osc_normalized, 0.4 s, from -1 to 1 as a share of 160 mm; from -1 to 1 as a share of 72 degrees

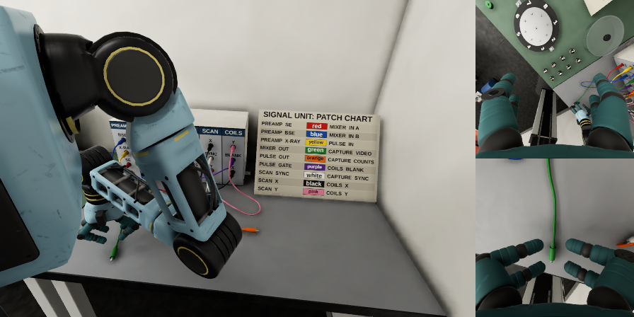R 283 -154 35, 3 -1 -100, -23 -97 0, 26, tips 19 -21 109, 19 21 110, -19 21 109, -19 -21 109. L 547 107 361, 0 0 -100, 29 -96 0, 112, tips 19 66 131, 19 -66 131, -19 -66 131, -19 66 131. Base. Camera -256 -198 520, 76 -44 -48, -49 -87 3

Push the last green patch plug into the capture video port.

[-0.001, 0.009, -0.037, -0.002, -0.001, -0.024, 0.53, 0.000, 0.000, 0.000, 0.000, 0.000, 0.000, 0.000, 0.000, 0.000, 0.000, 0.000, 0.000, 0.000, 0.000, 0.000, 0.000, 0.000, 0.000, -1.00, 0.000, 0.000, 0.000, 0.000, 0.000, 0.000, 0.000, 0.000, 0.000, 0.000, 0.000, 0.000, 0.000, 0.000, 0.000]
